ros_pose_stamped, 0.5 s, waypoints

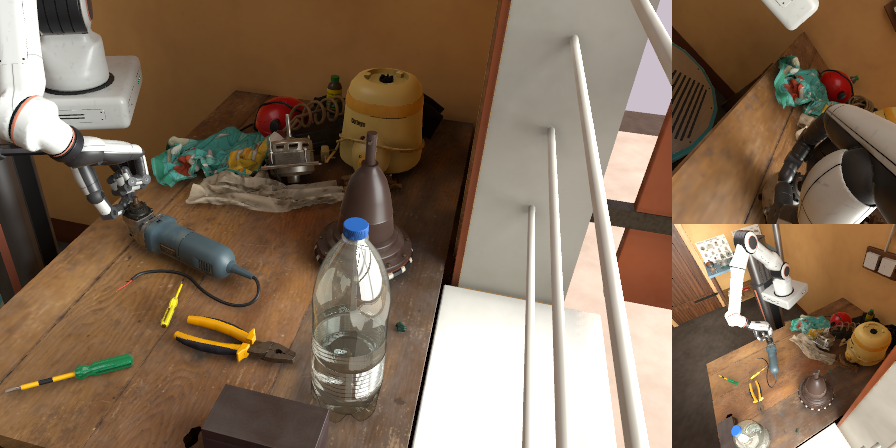R 203 -403 824, 26 -11 -96, 41 91 1, 0, tips 25 55 155, 27 77 157, 9 62 94, -14 58 83, -31 58 75. Base. Camera 442 -1478 1511, 14 81 -56, 99 -15 3
pose: {position: {x: 0.2026, y: -0.4028, z: 0.8240}, orientation: {x: 0.209, y: 0.968, z: -0.027, w: 0.139}}
gripper: {position: 0.0000}
thumb: {thumb_x: 0.0248, thumb_y: 0.0555, thumb_z: 0.1547}
index: {index_x: 0.0267, index_y: 0.0765, index_z: 0.1567}
middle: {middle_x: 0.0094, middle_y: 0.0620, middle_z: 0.0935}
ring: {ring_x: -0.0141, ring_y: 0.0580, ring_z: 0.0832}
little: {little_x: -0.0306, little_y: 0.0583, little_z: 0.0751}
base: {forward: 0.0000, left: 0.0000, turn_left: 0.000}

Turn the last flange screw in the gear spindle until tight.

pose: {position: {x: 0.2024, y: -0.4038, z: 0.8265}, orientation: {x: 0.208, y: 0.968, z: -0.027, w: 0.141}}
thumb: {thumb_x: 0.0247, thumb_y: 0.0584, thumb_z: 0.1528}
index: {index_x: 0.0267, index_y: 0.0745, index_z: 0.1557}
middle: {middle_x: 0.0094, middle_y: 0.0628, middle_z: 0.0941}
ring: {ring_x: -0.0148, ring_y: 0.0599, ring_z: 0.0831}
little: {little_x: -0.0306, little_y: 0.0586, little_z: 0.0752}
base: {forward: -0.0001, left: 0.0001, turn_left: 0.000}
